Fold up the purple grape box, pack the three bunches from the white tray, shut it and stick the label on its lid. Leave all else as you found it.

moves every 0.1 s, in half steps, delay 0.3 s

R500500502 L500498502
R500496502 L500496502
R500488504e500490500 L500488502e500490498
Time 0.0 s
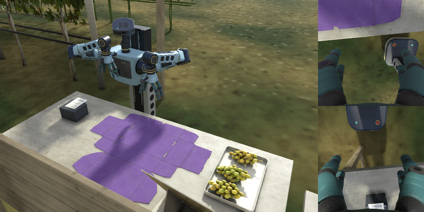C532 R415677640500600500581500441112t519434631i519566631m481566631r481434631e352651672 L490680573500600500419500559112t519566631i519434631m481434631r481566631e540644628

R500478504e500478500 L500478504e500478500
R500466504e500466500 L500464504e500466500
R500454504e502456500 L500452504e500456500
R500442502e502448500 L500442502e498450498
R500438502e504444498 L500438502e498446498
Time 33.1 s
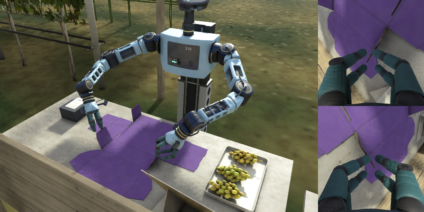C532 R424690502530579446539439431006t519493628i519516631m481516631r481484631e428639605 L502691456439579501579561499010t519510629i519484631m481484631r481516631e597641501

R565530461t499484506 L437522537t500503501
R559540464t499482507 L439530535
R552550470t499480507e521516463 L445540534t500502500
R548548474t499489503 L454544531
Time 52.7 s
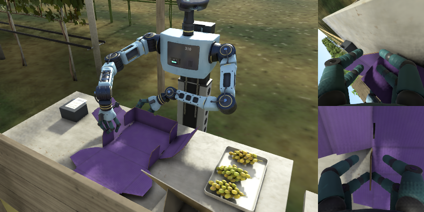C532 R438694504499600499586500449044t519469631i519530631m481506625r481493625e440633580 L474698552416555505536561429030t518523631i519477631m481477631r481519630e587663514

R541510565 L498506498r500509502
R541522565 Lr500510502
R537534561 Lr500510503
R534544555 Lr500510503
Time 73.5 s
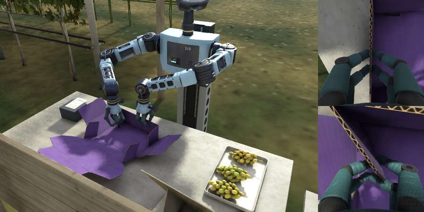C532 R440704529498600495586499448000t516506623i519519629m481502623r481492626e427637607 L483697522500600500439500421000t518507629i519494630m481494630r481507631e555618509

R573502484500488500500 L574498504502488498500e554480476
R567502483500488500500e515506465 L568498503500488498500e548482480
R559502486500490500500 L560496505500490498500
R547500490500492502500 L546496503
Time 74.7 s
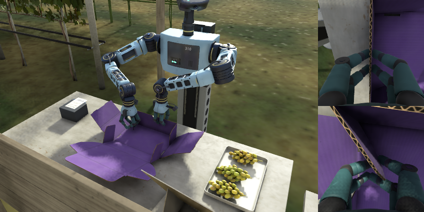C532 R461704524498600494592499460000t517506623i519519629m481502623r481492626e431639597 L505697523499600499451499413000t518507629i519495630m481494630r481506631e573613501

R484494503500514500500t500499500i500501500m500502500r500498500
R471488508502524500500t500497500i500503500m500505500r500496500
R459482509504524498500t500496500i500505500m500506500r500494500 L500506498t500477486m500538468
R453478508508514497500t501473505i500519501m500522505r500480503 L498506494
R456476503508506497500t502468506m500521506r500482504
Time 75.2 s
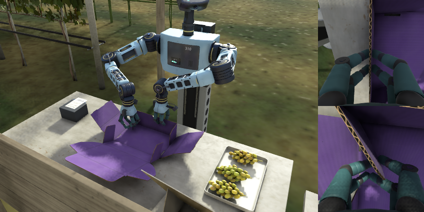C532 R460704524498600494590499457000t516504624i519521629m481504623r481490626e431639597 L505697523499600500451499413000t518507629i519494630m481494630r481506631e573613501

R462474495506502496500t502474505i500510501m500518506r500487504
R466468477i500500501m500511504r500494502
R469462460502500500500i500494501r500497501
R464462441t500498501i500494501
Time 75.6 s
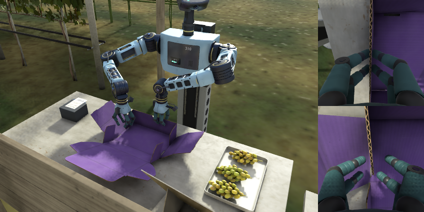C532 R453700526500600498586500450042t518478629i519536630m481522628r481474629e430637599 L505697523500600500451500413000t518507629i519494630m481494630r481506631e573614501

R463464431
R463468431i500498500
R467474439
R475484454
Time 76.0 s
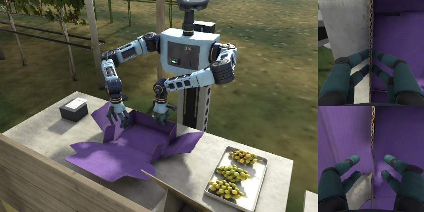C532 R447695520500600500586500449046t518471631i519533631m481530631r481470631e431635595 L505697522500600500451500413000t518507629i519494630m481494630r481506631e573614501

R482492471
R491498483
hold
hold
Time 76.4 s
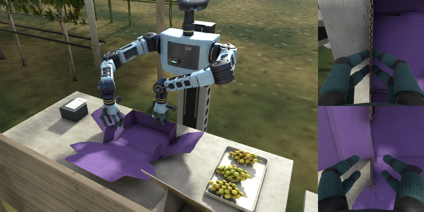C532 R441691509500600500586500449045t518470631i519531631m481530631r481470631e435633586 L505697522500600500451500413000t518507629i519494630m481494630r481506631e572614501

hold
Lt501478487r500459465
hold
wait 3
R500500500
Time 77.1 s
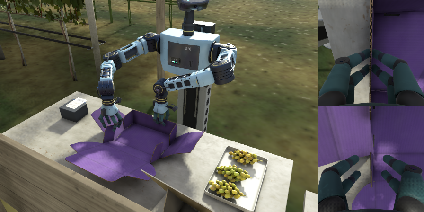C532 R440691508500600500586500449045t518470631i519531631m481530631r481470631e436633584 L505697522500600500451500413000t519507629i519494630m481494630r481506631e573614501

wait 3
Rm500490501r500509501
Rm500483496r500517496
Rm500483496r500517496
Rm500484495r500516495
Rm500484494r500516494
Rm500485493r500515493
Rm500485492r500515492
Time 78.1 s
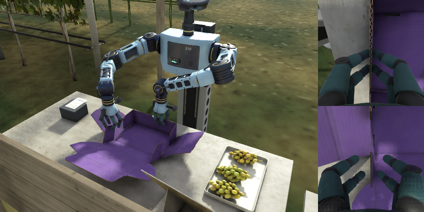C532 R440691508500600500586500449045t518470631i519531631m481517629r481483629e436633584 L505697522500600500451500413000t519507629i519494630m481494630r481506631e573614501

Rm500486492r500514492
Rm500486492r500514492
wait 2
R502500500 L500506498502500498500
R504502502
R508502507 L500506498504500496500
R511502513 L500506496504500496500
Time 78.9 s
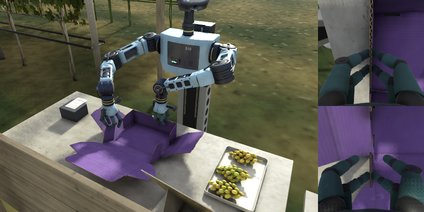C532 R440691508500600500586500449045t518470631i519531631m481507626r481493625e436633584 L505697522500600500451500413000t519507629i519494630m481494630r481506631e573614501

R514502523e487494517 L500506496504500496500t500478488r500459464
R520502532e484498523 L500506496504500498500
R523506540e482502529 L500506496504500498500
R529510544e481508533 L500506496504502498500
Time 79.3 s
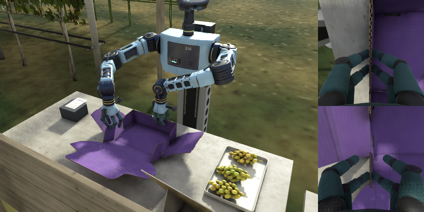C532 R441691508500600499586500449045t518470631i519531631m481506625r481493625e436633585 L505697522501600502451502413000t519507629i519494630m481494630r481506631e572614501

R529516546
R531520546 L500506496502500498500
R529526544 L500506496502500498500
R527530540
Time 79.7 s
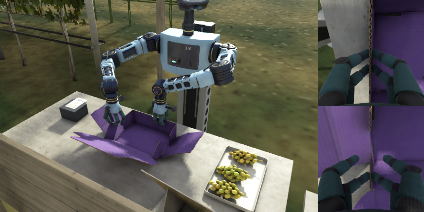C532 R444691514499600499586500449045t518470631i519531631m481506625r481493625e433633590 L505697522502600504451505413000t519507629i519494630m481494630r481506631e572615501

R523530536
R520530530
R516528523
R513522517
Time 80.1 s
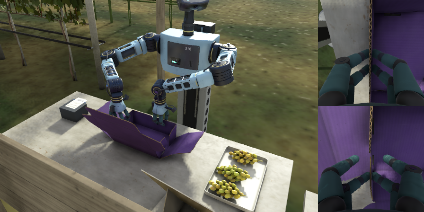C532 R449695521499600499586500449045t518470631i519531631m481506625r481493625e430635596 L504697522503600505451506413000t519507629i519494630m481494630r481506631e572615501

R507516513
R504508506
hold
hold
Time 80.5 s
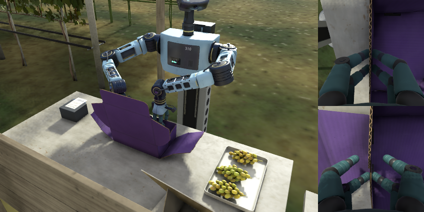C532 R451699525499600499586500449045t518470631i519531631m481506625r481493625e429636598 L504697522503600506451506413000t519507629i519494630m481494630r481506631e572615501

Rt500509500i500492500
Rt500518500i500490500
Rt500524494i500483496
Rt500524492i500483495
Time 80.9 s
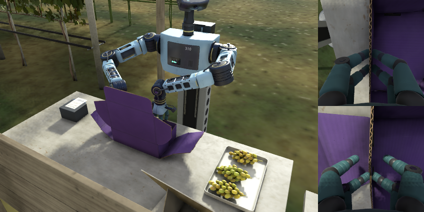C532 R452700526500600499586500449045t518470631i519531631m481506625r481493625e429637599 L504697522503600506451506413000t519507629i519494630m481494630r481506631e572615501

Rt500523490i500484494
Rt500517493i500484493
Rt500518490i500485492
Rt501520487
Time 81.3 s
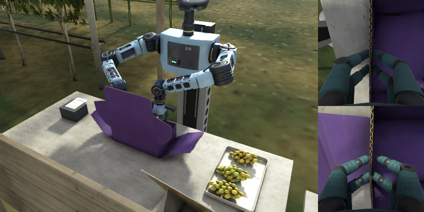C532 R452700526500600499586500449006t518494627i519516629m481506625r481493625e429637599 L504697522503600506451506413000t519507629i519494630m481494630r481506631e572615501

Rt501521484i500483492
hold
hold
R504506500496500502500 L502504500t500488494i500523486m500524485r500473483
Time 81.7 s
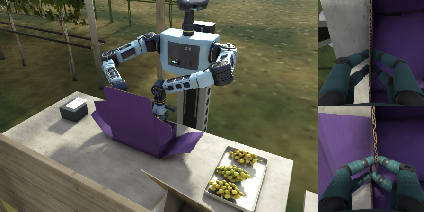C532 R452700526500600499586500449000t518502625i519516628m481506625r481493625e429637599 L504697522503600506451506413000t519507629i519494630m481494630r481506631e572615501

R506510498494500504500 L502502500t500499500i500502499m500502499r500497499
R506512500492500505500 L502500500t500502500i500498500m500498500r500502500
R504514500492500505500 L504498502t500504500i500496500m500496500r500504500
L504498502t500509500i500490500m500489500r500511499
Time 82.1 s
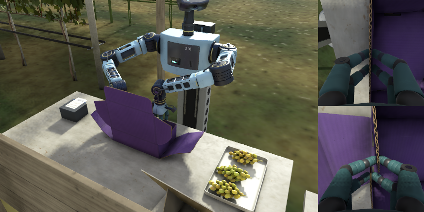C532 R452700526500600499586500450000t519505624i519518629m481506625r481493625e429637599 L504697522503600505451506413000t519507629i519494630m481494630r481506631e572615501

Ri500478491 L504490502t500516501i500485501m500484500r500517499
Rt501516487 L508458501498496502500t500514501i500488501m500488500
L518426501498490504500t500506501r500507500e528456496
L544420499501472508500i500497500r500501500
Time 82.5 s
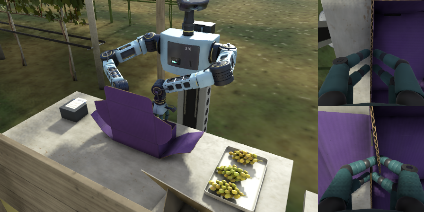C532 R452701526497600493587499450000t519506623i519519629m481506625r481493625e429637601 L505697522503600506450506413006t518512630i519489630m481489631r481512631e572615501

L574436498509452513500
L609462496521430518500i500499500
L633482494528414522500
L647498489536404525500e732528534
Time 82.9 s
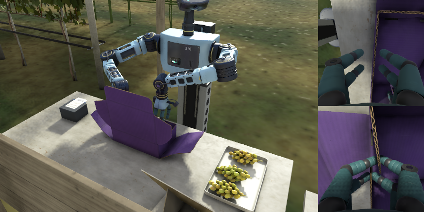C532 R452701526497600493587499450000t519506623i519519629m481506625r481493625e429637601 L507688522501600505455504411029t518524631i519478631m481477631r481524631e577610500

L650508485540402525500
L644518475550406526500
L639530464558412524500
L636544450568418527500
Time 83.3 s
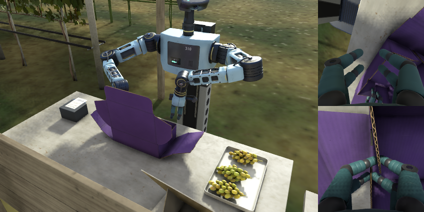C532 R452701526497600493587499450000t519506623i519520629m481506625r481493625e429637601 L527683521484598514497514401030t518523631i519477631m481477631r481523631e608610499

L631556438572424528500
L616562425570432527500
L593564411564444527500
L554556398550460524500
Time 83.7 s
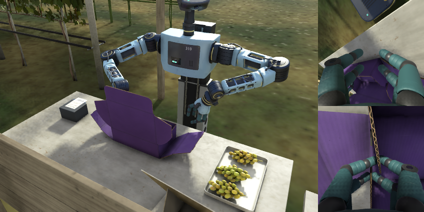C532 R453701525497600493587499450000t519506623i519520629m481506625r481493625e429637601 L550687516458586529540546421030t518523631i519477631m481477631r481523631e643619519

L514546391535474519500
L476530388519486511500e424524418
L452516390e418534424
L440506393e417542434
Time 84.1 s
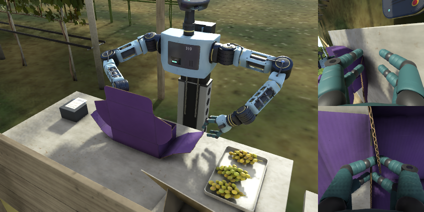C532 R453701525497600493587499450000t519506623i519520629m481506625r481493625e429637601 L565696504436566540551575458030t518523631i519477631m481477631r481523631e649622525

L437500403e420544446
L453498434500500500500e442536466
L471498466
L487498491
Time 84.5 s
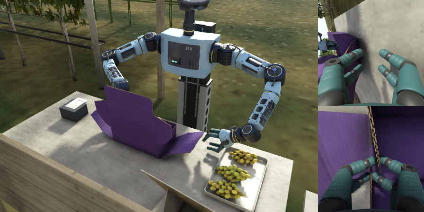C532 R453701525497600493587499450000t519506623i519520629m481506625r481493625e429637601 L561701483429556542548583472030t518523631i519477631m481477631r481523631e636627513

hold
hold
hold
hold
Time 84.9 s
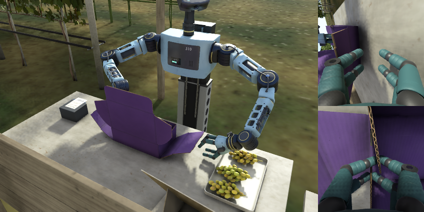C532 R453701525497600493587499450000t519507623i519520629m481506625r481493625e429637601 L556701474429556542548583472030t518523631i519477631m481477631r481523631e628632508

hold
L496500504
L494500504
hold
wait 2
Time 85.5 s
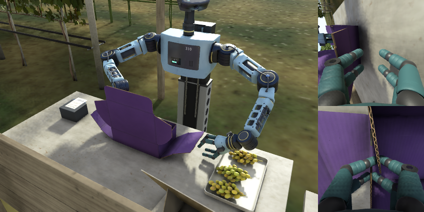C532 R453701525497600493587499450000t519506623i519520629m481506625r481493625e429637601 L555701474429556542548583472030t518523631i519477631m481477631r481523631e628631508

L489478509
L477458516
L462440525
L454438529
L443444536
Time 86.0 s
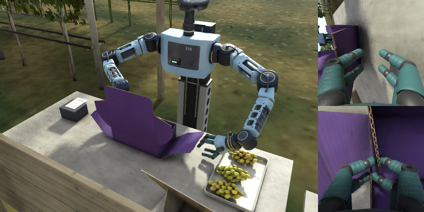C532 R453701525497600493587499450000t519506623i519520629m481506625r481493625e429637601 L554700475429556542548583472030t518523631i519477631m481477631r481523631e629631508

L435454539
L424466544
L420480546
L418494548
